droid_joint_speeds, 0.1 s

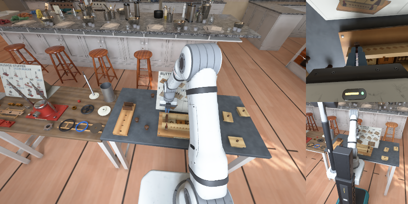R joints -11 39 107 0 35 14, 570 102 884, 0 0 -100, -3 -100 0, 5. Torso joints 531. Base. Camera 4 157 1563, 69 6 -72, 8 -100 0

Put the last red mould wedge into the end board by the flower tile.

[0.00, 0.00, 0.00, 0.00, 0.00, 0.00, 1.00, 0.000, 0.000, 0.000, 0.00]
